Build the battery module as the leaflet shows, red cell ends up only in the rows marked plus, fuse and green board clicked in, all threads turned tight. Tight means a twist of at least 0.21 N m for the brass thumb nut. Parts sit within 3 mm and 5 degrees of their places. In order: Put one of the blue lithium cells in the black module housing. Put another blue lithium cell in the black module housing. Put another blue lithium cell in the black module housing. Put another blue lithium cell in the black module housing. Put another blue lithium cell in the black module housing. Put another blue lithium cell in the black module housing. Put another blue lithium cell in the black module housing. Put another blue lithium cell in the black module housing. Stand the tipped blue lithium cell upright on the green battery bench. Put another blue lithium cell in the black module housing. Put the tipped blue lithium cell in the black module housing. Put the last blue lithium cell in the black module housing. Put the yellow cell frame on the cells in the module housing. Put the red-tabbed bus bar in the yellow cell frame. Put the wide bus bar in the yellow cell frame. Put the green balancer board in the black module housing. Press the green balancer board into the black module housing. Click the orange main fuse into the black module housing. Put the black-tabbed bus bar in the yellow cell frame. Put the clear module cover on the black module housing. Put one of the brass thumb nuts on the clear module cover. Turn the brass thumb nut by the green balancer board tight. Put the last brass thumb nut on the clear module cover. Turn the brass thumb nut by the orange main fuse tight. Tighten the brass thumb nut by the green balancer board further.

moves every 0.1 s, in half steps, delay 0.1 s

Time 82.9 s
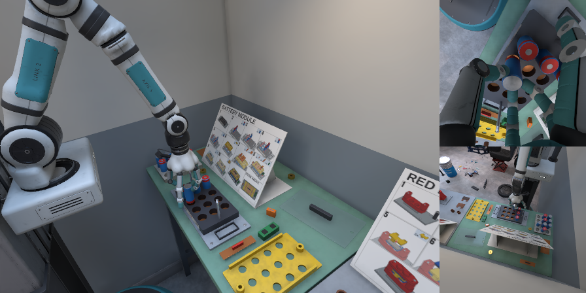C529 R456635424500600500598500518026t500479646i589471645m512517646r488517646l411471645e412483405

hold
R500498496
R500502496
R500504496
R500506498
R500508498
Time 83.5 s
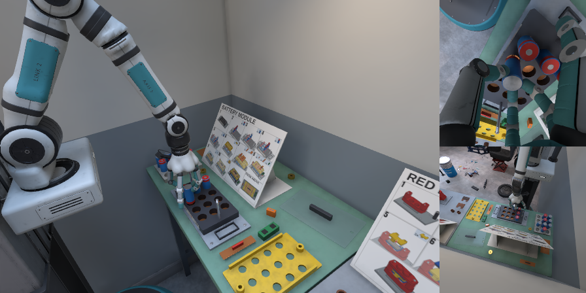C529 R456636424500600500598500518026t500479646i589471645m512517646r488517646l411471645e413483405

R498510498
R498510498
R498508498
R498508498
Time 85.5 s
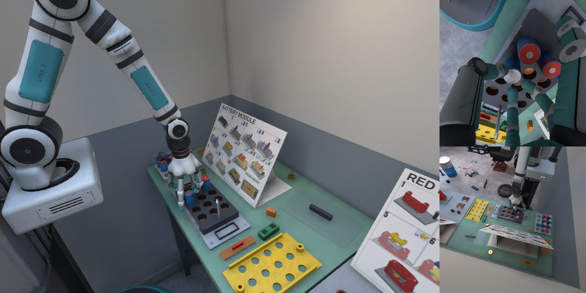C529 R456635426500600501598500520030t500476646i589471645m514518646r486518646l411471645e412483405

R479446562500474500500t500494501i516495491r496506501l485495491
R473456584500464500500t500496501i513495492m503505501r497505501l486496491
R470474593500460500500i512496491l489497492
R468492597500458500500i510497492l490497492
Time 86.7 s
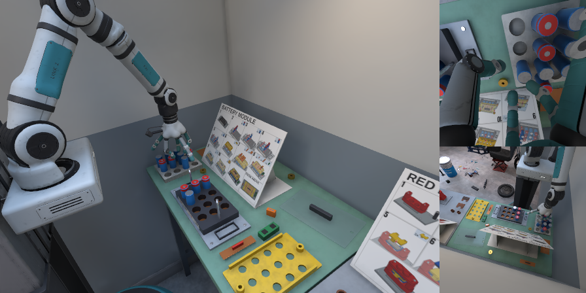C529 R438633486501600500547500588045t500469646i613463629m518524647r482525646l387463629e402490433

R470518593500460502500
R471518589502462500500
R477514570502470500500
R483508547502480500500
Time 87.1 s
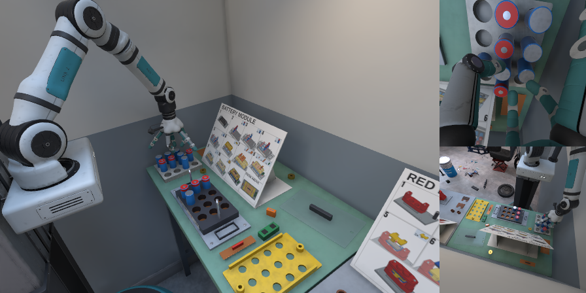C529 R432637505500600499521501598045t500469646i613463629m518524647r482525646l387463629e401498444

R492502523502490500500
R497498506502496500500
hold
hold
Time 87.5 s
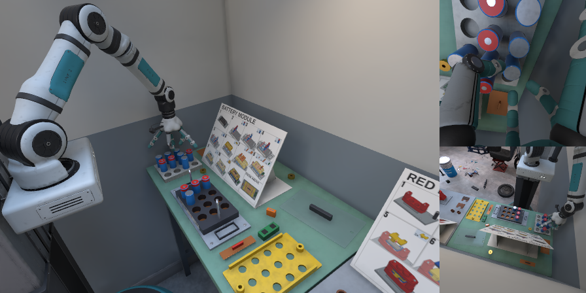C529 R431637509500600500516500599045t500469646i613463629m518524647r482525646l387463629e401500446

hold
hold
R500514496t500503500m498497500r502497500
R500530496t500505500m497496500r503496500
R500532498m497496500
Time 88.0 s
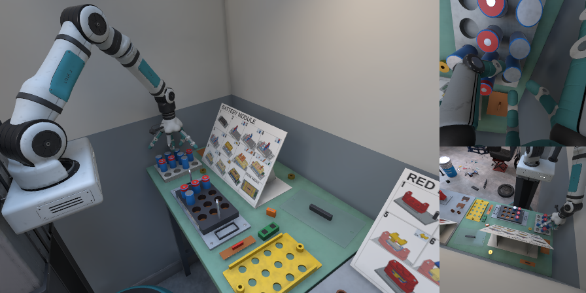C529 R431641509500600500516500599040t500472647i613463629m517523647r484523647l387463629e402502447

R500522498t500505500m497496500r503496500
R500512496t500505500m497496500r503496500
Rt500505500m497496500r503496500
Rt500505500m496496500r503496500
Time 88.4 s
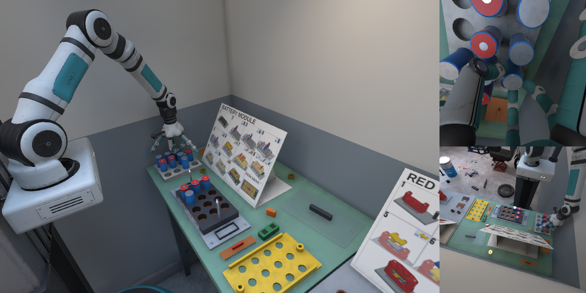C529 R431644509500600500516500599030t500477647i613463629m514519647r487519647l387463629e403504449

Rt500501499m499498499r501499499
R498498498t500507496i497501502m495494496r504494496l502501502
Rt500514492i494502505m492489492r508489493l504501504
Rt500519490i494502505m490486491r510487492l506502505
Rt500518490i494502505l506502505
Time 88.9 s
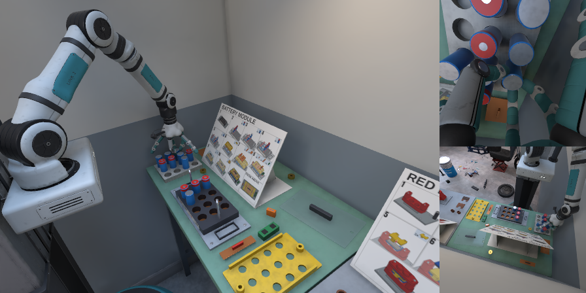C529 R431644509500600500516500599026t500479646i609465632m513517646r487517646l389464631e402504449

R500494498i494502505l506502505
R500490498i494502504l506502505
R498472498i494502504l506502504
R498452496500502500500i494502504l506502504
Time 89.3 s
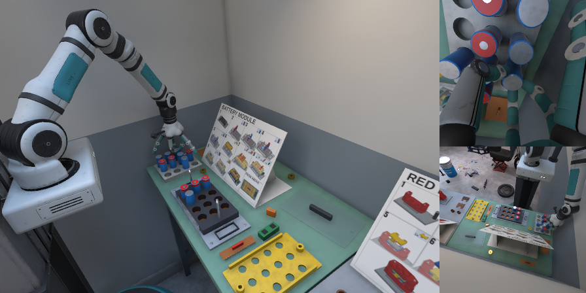C529 R431643509500600500516500599026t500479646i602467638m513517646r488517646l397466637e402503448

R498428496500512500500i493502504l506502504
R499416492502520500500i493502504l507502504
R504422480502524500500i493502504l507502504
R514440465500528502500i495502503l506502503
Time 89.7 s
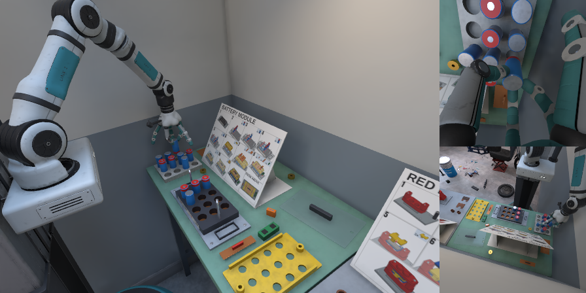C529 R431626507500600501528499596026t500479646i593470643m513517646r488517646l406469642e399493439

R530456445500536502500i496501502l505502503
R542468426500542500500
R548478410498544500500
R550486405498544500500
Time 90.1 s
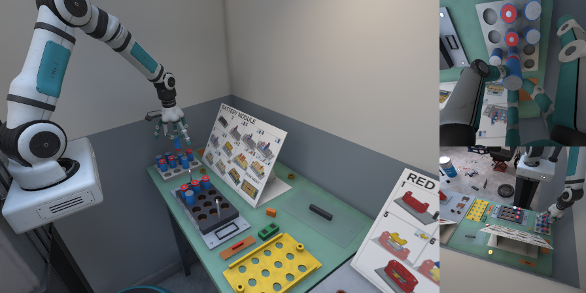C529 R438620495500600501552499586026t500479646i590471645m513517646r488517646l410471645e399488432

R554492403498542500500
R554494403498542498500
R554496403498542498500
R552496403498542498500
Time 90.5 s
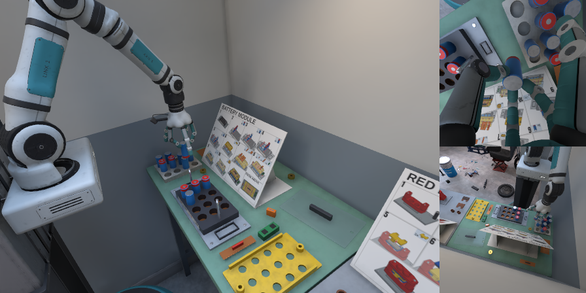C529 R451619472500600500579499562026t500479646i589471645m513517646r488517646l411471645e402483419

R554498403498542498500
R552500403500542500500
R551502401500544500500
R548508402498546498500
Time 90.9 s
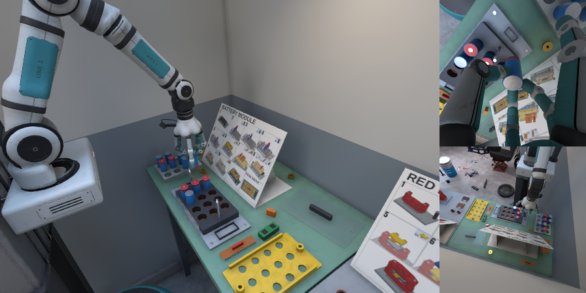C529 R461619454500600501593499537026t500479646i589471645m513517646r488517646l411471645e405482413

R539516412498544498500
R528526424498542500500m492489493r508485491
R510542441500540500500
R495554455500536500500
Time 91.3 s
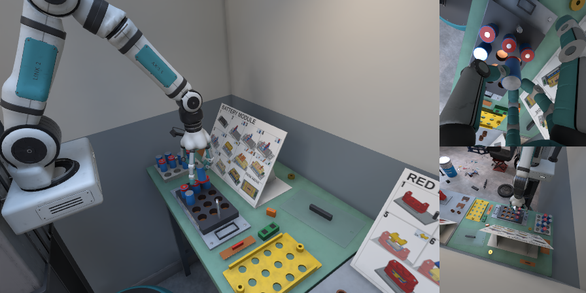C529 R469625435501600500600499502025t500479646i589471645m512516646r488518646l411471645e411483406

R485552468500530500500
R486542478500524500500
R489524487500514500500
Rm492490493r507484491
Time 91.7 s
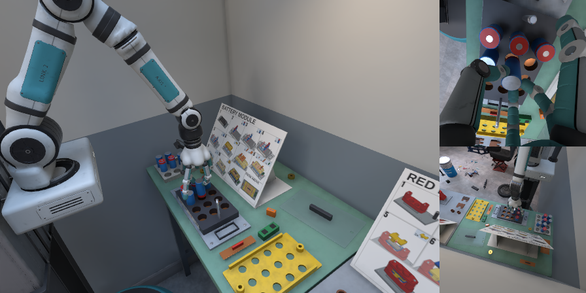C529 R466635430500600500599500484025t500479646i589471645m512515646r488518646l411471645e416486407

hold
hold
hold
R500500502498500500500
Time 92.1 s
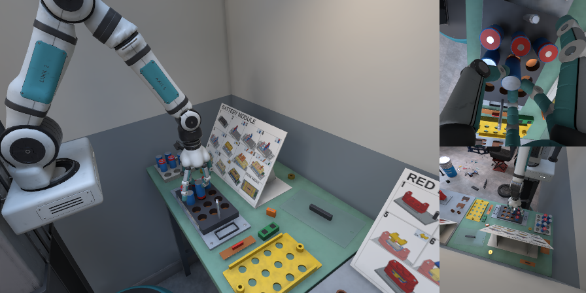C529 R466635430500600500599500484025t500479646i589471645m511516645r487518646l411471645e416486407

R502502504496500502500m493491494
R502506502
R500508500
R498510498
